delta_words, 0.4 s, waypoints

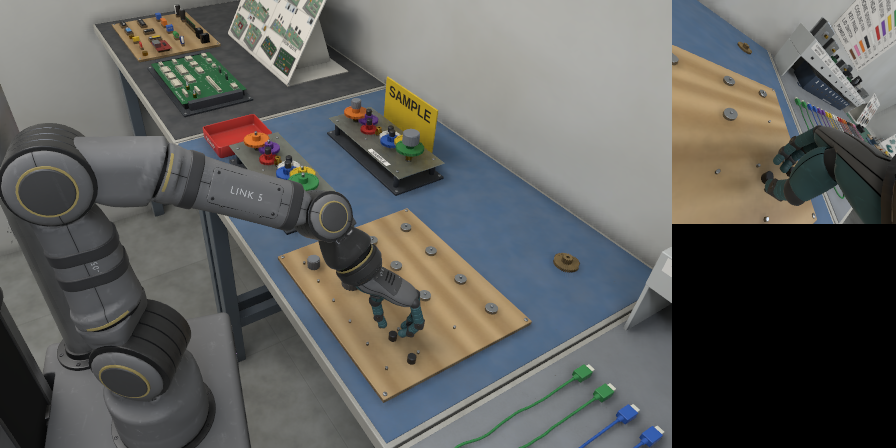R 93 638 539, 0 100 0, 95 -1 -32, 18, tips 13 24 105, 20 55 105, 6 55 105. Base. Camera 669, 1 64 77, 100 -1 0

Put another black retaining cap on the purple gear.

R down 17 close 15t500508500i500492500m500492500 B500500500
